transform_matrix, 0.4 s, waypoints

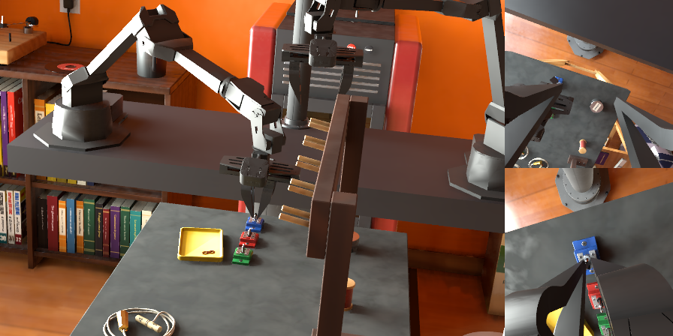R 364 -15 830, -1 -3 -100, 0 100 -3, 7. L 279 79 1043, -6 1 -100, -7 100 1, 66. Camera 1833 169 1489, -93 -12 -36, -16 99 7
right matrix: -1.000 0.000 -0.014 0.364 0.000 0.999 -0.033 -0.015 0.014 -0.033 -0.999 0.830; gripper: 0.007
left matrix: -0.996 -0.065 -0.063 0.279 -0.066 0.998 0.007 0.079 0.063 0.011 -0.998 1.043; gripper: 0.066

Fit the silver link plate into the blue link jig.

right matrix: -1.000 0.000 -0.022 0.363 0.001 0.999 -0.042 -0.017 0.022 -0.042 -0.999 0.827; gripper: 0.022
left matrix: -0.996 -0.065 -0.064 0.279 -0.066 0.998 0.007 0.079 0.063 0.012 -0.998 1.043
